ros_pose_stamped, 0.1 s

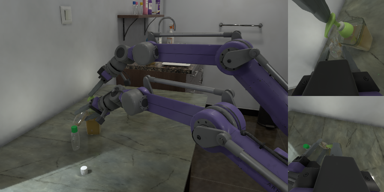R 747 -321 191, 67 7 -74, 10 -99 0, 0. L 762 -257 110, 85 -14 -51, -50 -53 -69, 42. Camera 219 523 524, 30 -89 -33, -95 -32 1
right_pose: {position: {x: 0.7469, y: -0.3213, z: 0.1913}, orientation: {x: -0.932, y: -0.048, z: -0.360, w: 0.017}}
right_gripper: {position: 0.0000}
left_pose: {position: {x: 0.7616, y: -0.2566, z: 0.1104}, orientation: {x: -0.744, y: 0.448, z: -0.461, w: 0.183}}
left_gripper: {position: 0.0424}

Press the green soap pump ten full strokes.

right_pose: {position: {x: 0.7470, y: -0.3213, z: 0.1794}, orientation: {x: -0.932, y: -0.048, z: -0.359, w: 0.017}}
right_gripper: {position: 0.0003}
left_pose: {position: {x: 0.7617, y: -0.2567, z: 0.1102}, orientation: {x: -0.744, y: 0.448, z: -0.461, w: 0.183}}
left_gripper: {position: 0.0365}
